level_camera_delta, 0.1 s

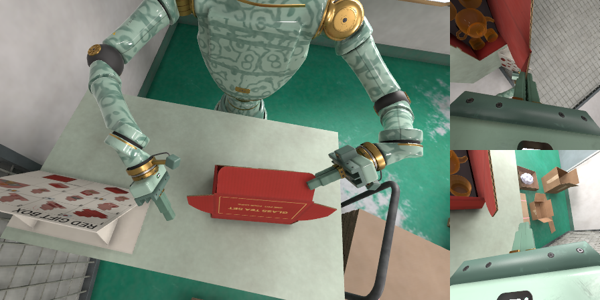R -120 577 94, 39 64 -66, -6 -70 -71, 0. L 226 502 156, -87 36 -33, -5 -73 -68, 2. Base. Camera 771, 3 90 43, 100 -4 0

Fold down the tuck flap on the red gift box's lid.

R500501499 L498513506465500502498 B500500500
